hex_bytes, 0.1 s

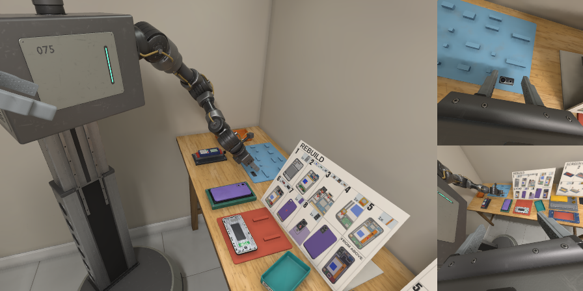R -274 129 353, 60 57 56, 67 3 -74, 110. L 177 658 944, 61 76 21, 32 0 -95, 51. Base. Camera 719, 1 51 86, 100 -2 0

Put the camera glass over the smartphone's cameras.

8008008008008008000007E67F981E7F17F67F38A4800800800
